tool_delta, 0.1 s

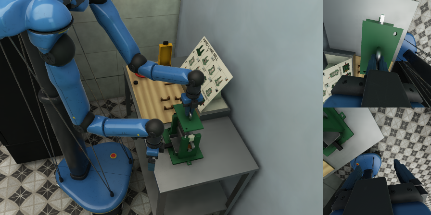R 21 1032 635, 0 100 0, -12 0 -99, 94. L 192 963 862, -1 100 0, -96 0 -27, 11. Base. Camera 1253, 4 73 68, 100 -6 0

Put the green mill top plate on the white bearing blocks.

R499499499 L504501519500500500489 B500500500
